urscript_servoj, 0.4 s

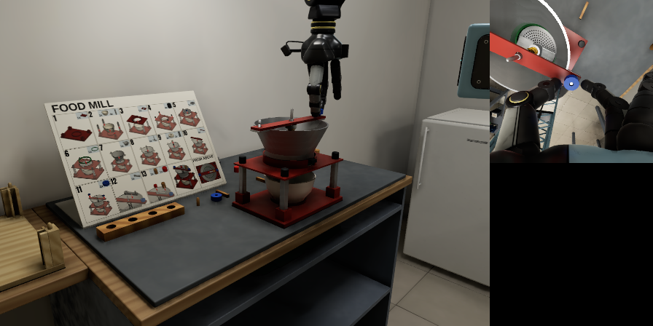R joints 14 28 -14 132 17 21 40, 483 -204 258, 1 -1 -100, 14 -99 1, 36, tips 0 -31 176, 30 124 157, 0 29 178, -30 125 157. Torso joints 687. Base. Camera 175 722 393, 47 -83 -29, -87 -50 0
servoj([0.2367, 0.4850, -0.2393, 2.3123, 0.3008, 0.3626, 0.7022])
rq_move(194)
set_thumb([0.000, -0.031, 0.176])
set_index([0.030, 0.124, 0.157])
set_middle([0.000, 0.029, 0.178])
set_ring([-0.030, 0.125, 0.157])
set_torso([0.687])
set_base([0.000, 0.000, 0.0000])

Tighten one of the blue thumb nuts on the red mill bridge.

servoj([0.4361, 0.4750, -0.0172, 2.3089, 0.0225, 0.3521, 0.0734])
set_thumb([0.000, -0.032, 0.176])
set_index([0.030, 0.124, 0.158])
set_middle([0.000, 0.028, 0.178])
set_base([0.000, 0.000, -0.0002])
